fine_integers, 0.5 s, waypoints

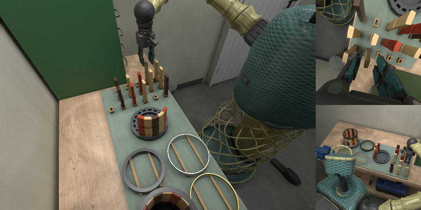R 688 -156 189, 0 0 -100, 95 31 0, 37. Base. Camera 691 562 653, -6 -65 -76, -100 8 1
68769,-15645,18859,18388,25462,46,3692,0,0,0

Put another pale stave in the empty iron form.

68716,-15736,18053,18437,25419,-33,3692,-4,1,-5
